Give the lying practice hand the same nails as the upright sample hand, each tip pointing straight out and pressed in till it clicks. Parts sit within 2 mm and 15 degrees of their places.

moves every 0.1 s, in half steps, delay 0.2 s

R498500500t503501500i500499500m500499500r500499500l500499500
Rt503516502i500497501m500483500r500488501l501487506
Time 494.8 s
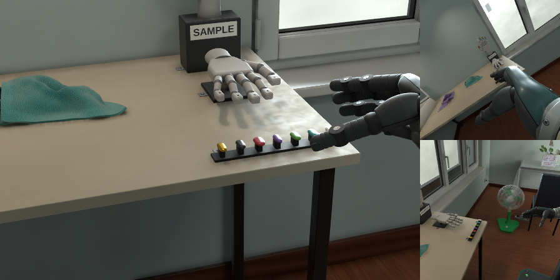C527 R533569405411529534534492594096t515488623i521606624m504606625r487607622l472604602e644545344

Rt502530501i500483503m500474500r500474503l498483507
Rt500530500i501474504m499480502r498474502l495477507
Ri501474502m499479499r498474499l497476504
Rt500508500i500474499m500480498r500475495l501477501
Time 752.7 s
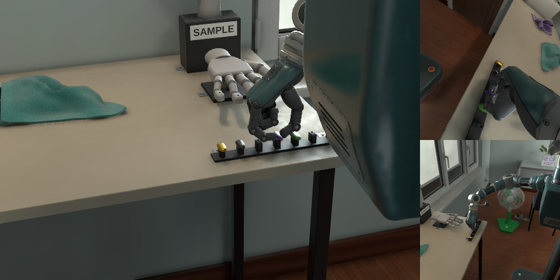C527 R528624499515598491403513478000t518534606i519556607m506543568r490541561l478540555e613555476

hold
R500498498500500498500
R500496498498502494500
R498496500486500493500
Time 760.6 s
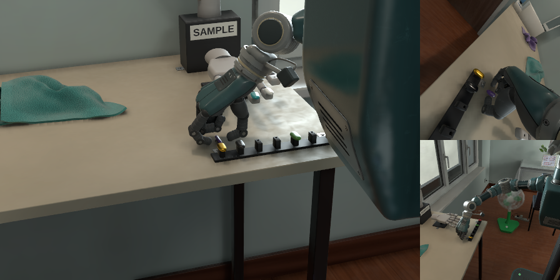C527 R503628506496599516404501473014t518528607i517569609m506544574r490540566l479539559e599560476

R500500496
hold
hold
hold
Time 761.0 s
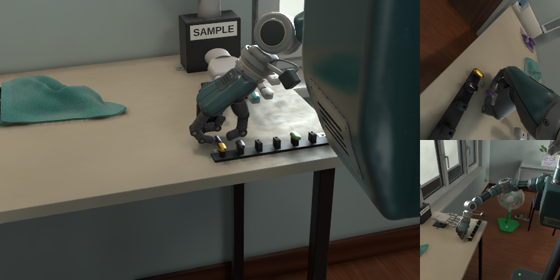C527 R502628506495599516404500473012t518528607i517566608m507544574r490540566l479539559e599560476

hold
hold
hold
hold
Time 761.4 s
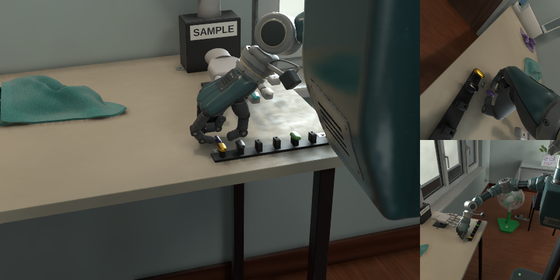C527 R503628506496599516404500473012t518528607i517566608m507544574r490540566l479539559e599560476

hold
R500498498
R502494498502498502500
R504492500502494502500
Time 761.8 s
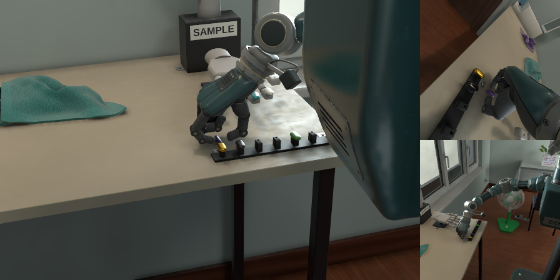C527 R503628506496599516404500473012t518528607i517566608m507544574r490540566l479539559e599560476

R512494499
R516496499
R516500499e510494501
R510504499
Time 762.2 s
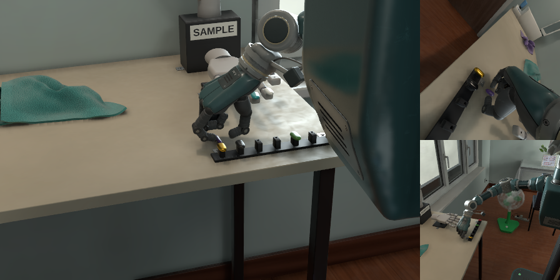C527 R504627506494598517405499470012t518528607i517566608m507544574r490540566l479539559e601560476

R502508500
R498510496
R496506496
R496504496
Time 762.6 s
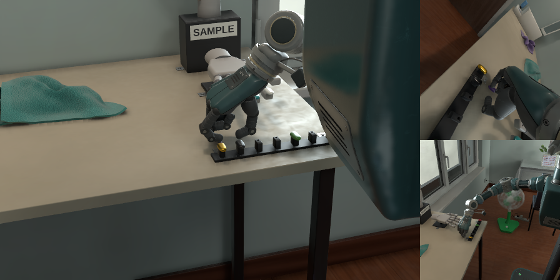C527 R506628507494598517405500470012t518528607i517566608m507544574r490540566l479539559e603559476

hold
hold
hold
hold
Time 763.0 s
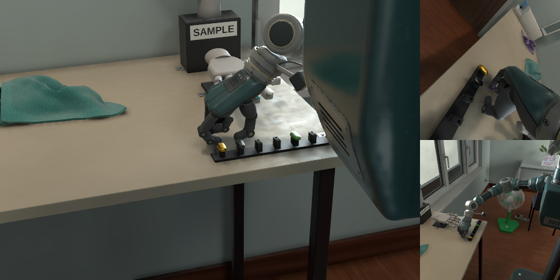C527 R506629506494598517405499470012t518528607i517566607m507544574r490540566l479539559e602560476

hold
hold
hold
Ri500501501
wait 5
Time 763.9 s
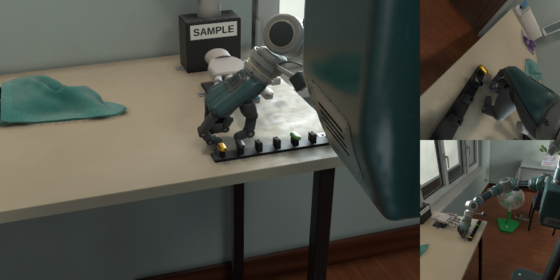C527 R506629506494598517405499470012t518528607i518566607m507544574r490540566l479539559e602560476

Ri499501502
hold
hold
R502502500
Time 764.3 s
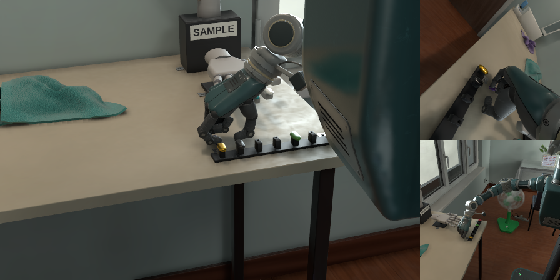C527 R506629506494598517405499470012t518528607i518566608m507544574r490540566l479539559e602560476

hold
R502500500
R500498500
R500496500
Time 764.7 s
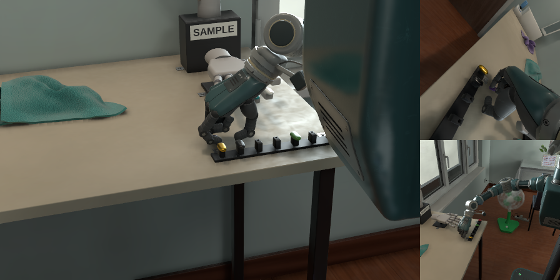C527 R506629506494598517405499470012t518528607i517566608m507544574r490540566l479539559e602560476

R498494498i500500499
R492492496502496500500
R488492497502490500500i500499499
R482496499504484502500
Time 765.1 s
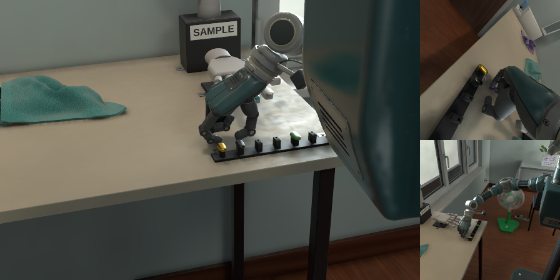C527 R506628507494598517405500470012t518528607i517567609m507544574r490540566l479539559e603560476

R478502501504480504500
R482508501502482502500
R490512501500488502500
R494508500
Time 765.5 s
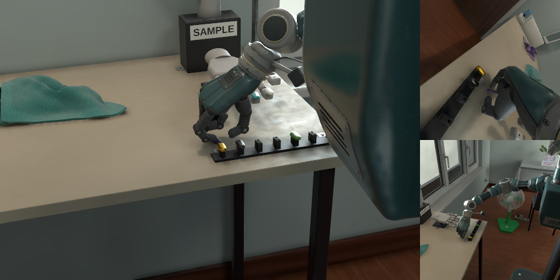C527 R503628507491598519408499460012t518528607i517566608m507544574r490540566l479539559e599561476

hold
R498498498500500500500
hold
hold
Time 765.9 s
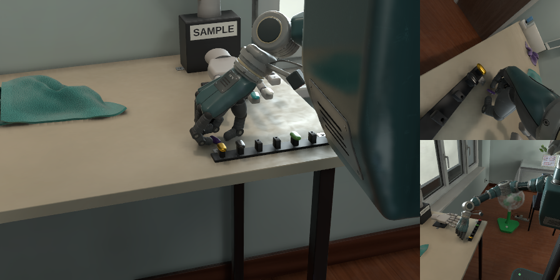C527 R501629508489598518411498455012t518528607i517566608m507544574r490540566l479539559e596563475

R498494496500500498500
R494488494498498496500
R487488489
R481492483500496498500
R483498485502496498500
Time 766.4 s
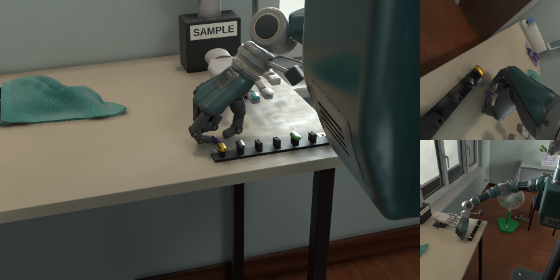C527 R500628507490598517411499454012t518528607i517566608m507544574r490540566l479539559e595562476

R489504489500496500500
R496508494
R500508498500498500500
R500506500
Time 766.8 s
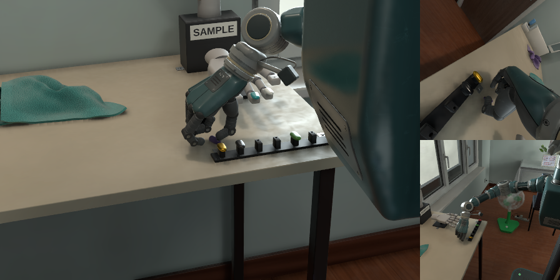C527 R498628504490598517412500452012t518528607i517566608m507544574r490540566l479539559e593562476

R500506498
R500504498
hold
Rt500499501
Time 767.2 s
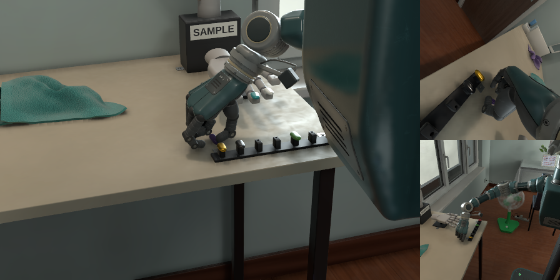C527 R498629505490598517413500451011t518529606i517566608m507544574r490540566l479539559e593563475

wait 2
Rt499498501
hold
R500500498
R500498500
R500496500t500498502
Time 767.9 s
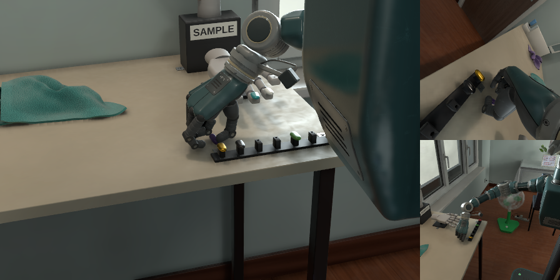C527 R498629505490598517413500451012t517528606i517566608m507544574r490540566l479539559e593563475

R500494498500502500500t500499501
R504494502502506500500
R508496508502510500500t500501499
R509500514502508502500
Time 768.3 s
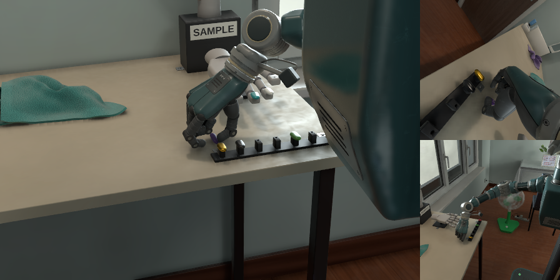C527 R498629505490598517412500452013t517527607i517566608m507544574r490540566l479539559e593563476

R505504514e500498500
R501506510500500502500
R496504506
hold
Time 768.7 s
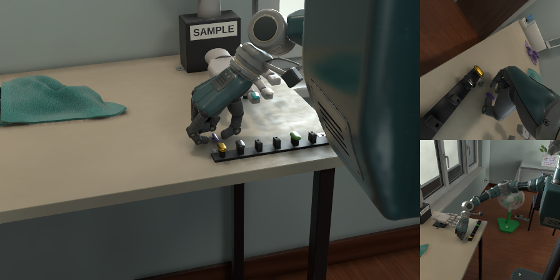C527 R500629508490598518410499456013t517527607i517566608m507544574r490540566l479539559e595562476

hold
hold
R502490498498506498500
R504484498498510494500
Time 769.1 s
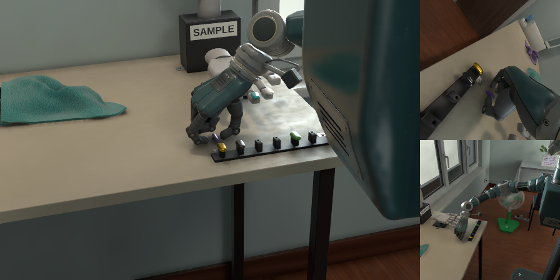C527 R500629509490598518410499456013t517528606i517566608m507544574r490540566l479539559e594563476

R514486499500510496500
R524494501500506498500
R526500503500504500500
R518504501500504500500
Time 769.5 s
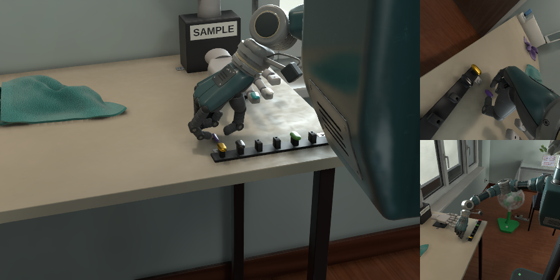C527 R502627509493598518408500461013t517528606i517566608m507544574r490540566l479539559e596560476

R506508498
R500508498
R496506498
R496504496
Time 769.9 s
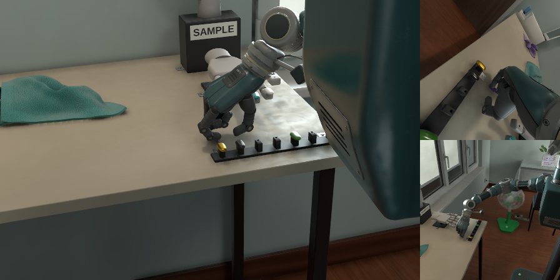C527 R505628509493598518407500463013t517528606i517566608m507544574r490540566l479539559e600561476

hold
R498502498i500501500
hold
hold
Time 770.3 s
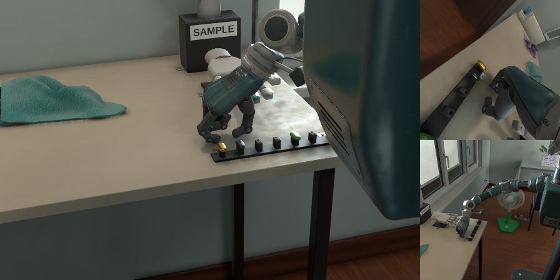C527 R505629509493598518407500463012t517528606i517565608m507544574r490540566l479539559e599561476

R498498498
hold
R498494498
R498490498
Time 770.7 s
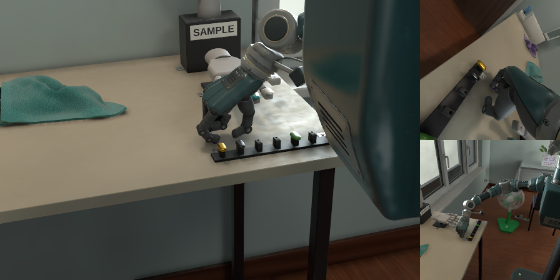C527 R505629509493598518407500463012t517528606i518566607m507544574r490540566l479539559e599561476

R492490496500496498500
R486492495502492498500
R478496495504494500500
R474502497504498502500
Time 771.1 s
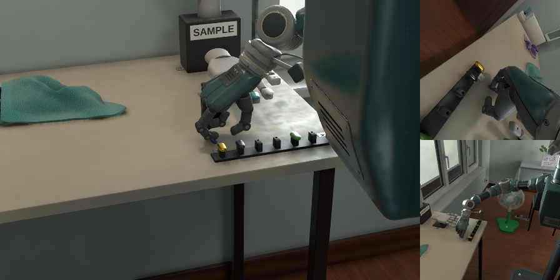C527 R504627509494598518408501461012t517528606i517566608m507544574r490540566l479539559e598561476

R480510499502500504500
R486512501
R494508500
hold
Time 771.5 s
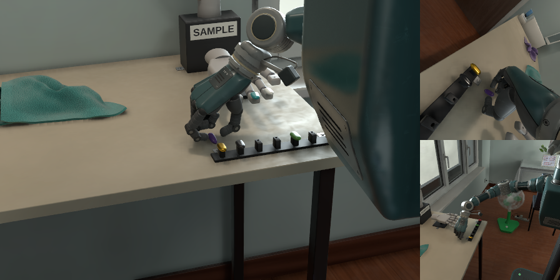C527 R499629509492598519408500460012t517528606i517566608m507544574r490540566l479539559e594562476

R500500498500500500500
hold
hold
hold
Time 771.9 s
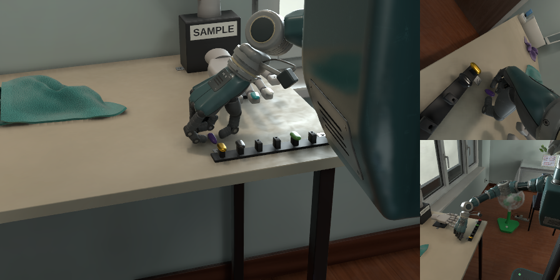C527 R499629509492598519408500460012t517528606i517566608m507544574r490540566l479539559e594563476

hold
hold
hold
hold
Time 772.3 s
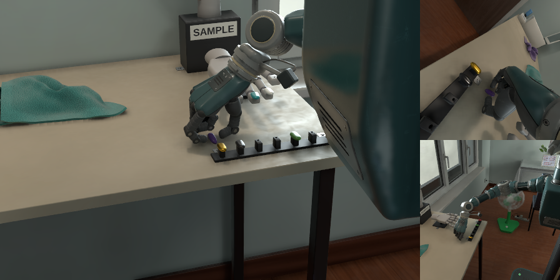C527 R499629510492598519408500460012t517528606i517566608m507544574r490540566l479539559e594563476

hold
hold
R498500498
R496502498500500502500
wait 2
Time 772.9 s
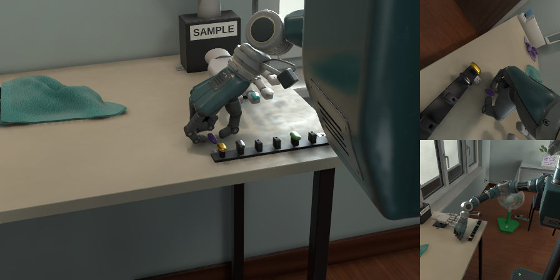C527 R499629510492598519408500460012t517528606i517566608m507544574r490540566l479539559e594563476

R500500498
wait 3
R498500498t500505500i500495500
R498502498
Ri501495500
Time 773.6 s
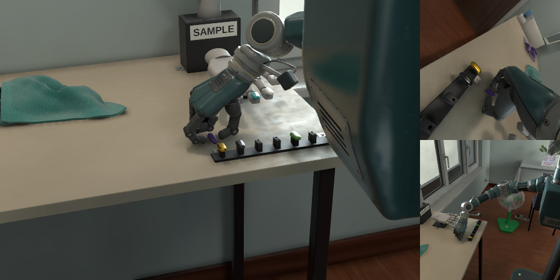C527 R499630510491598519408499460012t517528606i517566608m507544574r490540566l479539559e594563475

Ri501495500
hold
Rt500502500i500496501
Rt500503500i500496501
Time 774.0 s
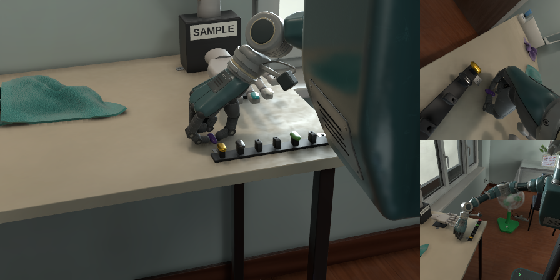C527 R499630510491598519408499460004t517533606i518560607m507544574r490540566l479539559e593564475

Ri500495500
Rt501500499i500499499
Rt501502498i501498498m500500497r500500497l500500498
hold
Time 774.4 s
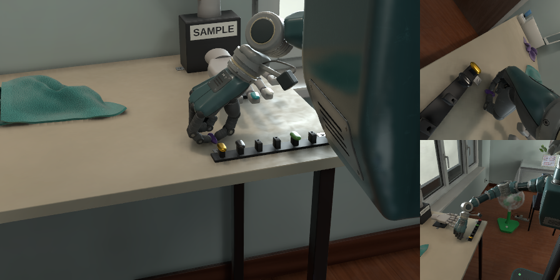C527 R498630510491598519408499460001t517534607i518557608m507544574r490540566l479539559e593564475

Ri500497499m500500497r500500497l501500497
Rm500500497r500500497
Ri500498500m500500497l500501498
Rr500501498
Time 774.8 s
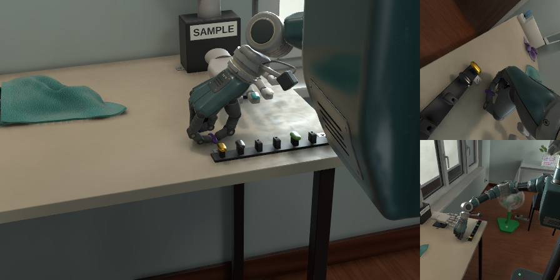C527 R499630510491598519408499460001t517534606i519556607m507544571r490540563l479539557e593564475

R500498498l500501499
R500496498i500497499r500501499
R500492496i500498499m500500499e500490504
R502486494
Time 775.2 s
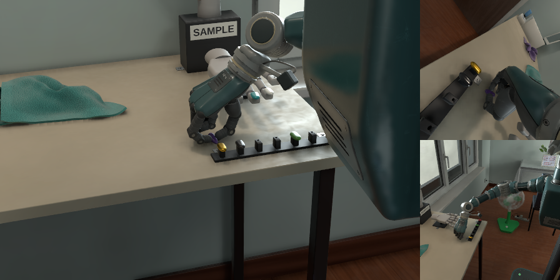C527 R499630510491598519408499460001t518535606i519556608m507544568r490541561l478540555e593564475

R510478494498502498500
R518472491496504496500
R531468488494506490500
R545468486489508487500
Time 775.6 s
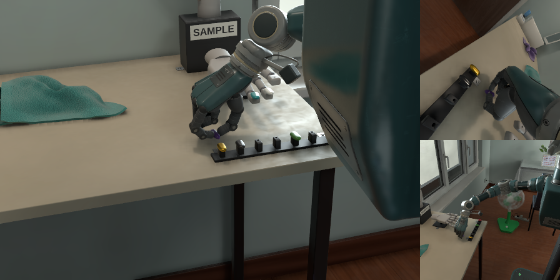C527 R500626509492598518408499461000t518535606i519556608m507544567r490541560l479540555e595561476

R559474483487510485500
R571484478485512485500e548472502
R573494474485510485500
R565502477485510485500
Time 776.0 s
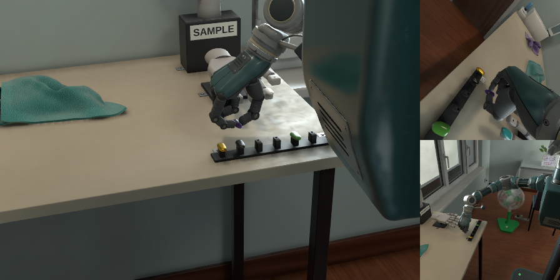C527 R512621505502599510406505467001t518535606i519556608m507544567r490541560l479540555e603555477

R551508477487508485500
R537510482489506489500
R521512487494504492500
R512514491496502496500
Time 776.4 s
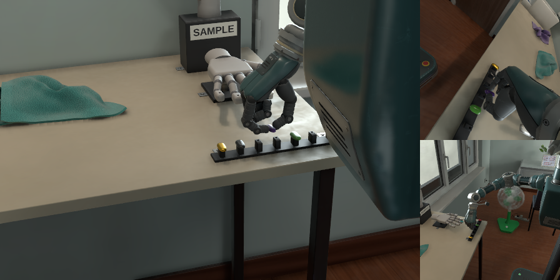C527 R525621500513599500405512472001t518535606i519556608m507544567r490541560l479540555e612552477

R504508494498500498500
hold
Rt500501500i501497499m500500501
hold
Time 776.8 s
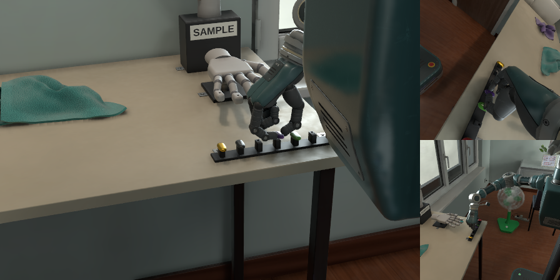C527 R528624499515599497405514473001t518535606i519556608m507544567r490541560l479540555e614553476

hold
R498498498502502508500
R496496498505506514500
R498498498505506516500
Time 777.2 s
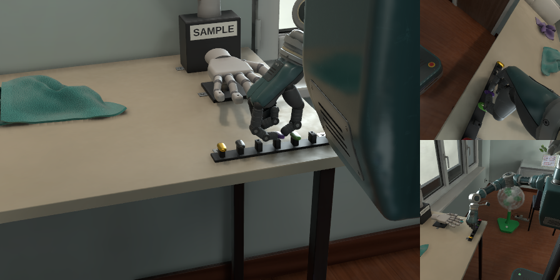C527 R528624499514599497405513473001t518534606i519556608m507544568r490541560l479540555e614553476

R496498498505504514500
R498502498504502508500
R498504498
hold
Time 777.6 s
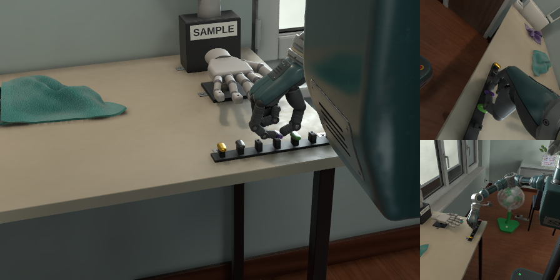C527 R527623499504600500403504477001t517534607i519556608m507544568r490541560l479540555e619555474

R498502498
hold
hold
R498500498
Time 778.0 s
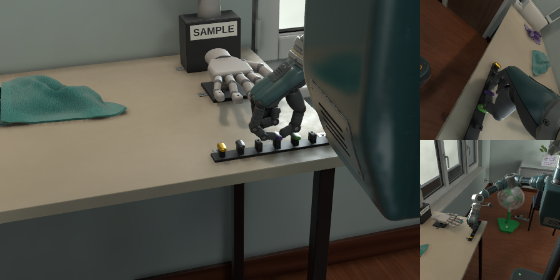C527 R527624499504600501403504477001t517534607i519555608m507544568r490541560l479540555e619555474

R498502498
hold
R498502498
hold
